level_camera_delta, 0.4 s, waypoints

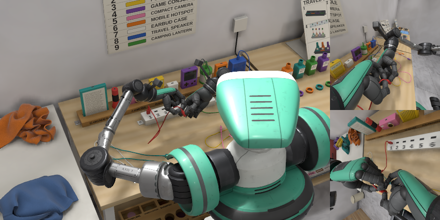R 76 1168 1252, -46 16 -88, -49 77 40, 2, tips 15 33 107, 21 54 110, 7 45 63, -10 43 57, -22 42 51. L 69 1155 1263, 60 74 -31, -49 3 -87, 0, tips 18 -37 106, 20 -53 109, 6 -44 68, -10 -40 60, -21 -40 54. Base. Camera 1324, 0 67 74, 100 -1 0

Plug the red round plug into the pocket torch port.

R500500500500499500512t501493499i500511499m500500505r500500503l500499502 L500500500t501490495i501512493m500500496r500498496l500500499 B500500500
